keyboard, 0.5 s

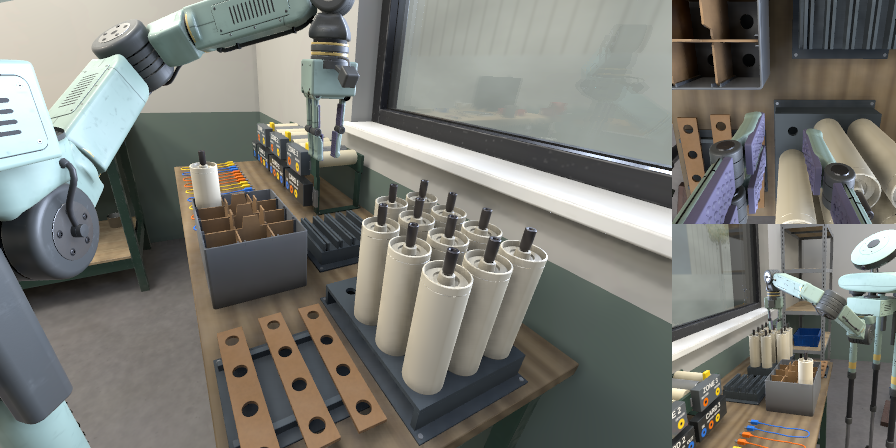R -13 136 600, -1 100 0, 90 1 44, 28. Base. Camera 403, 2 44 90, 100 -5 0

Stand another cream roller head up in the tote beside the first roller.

> d100 f4 s43
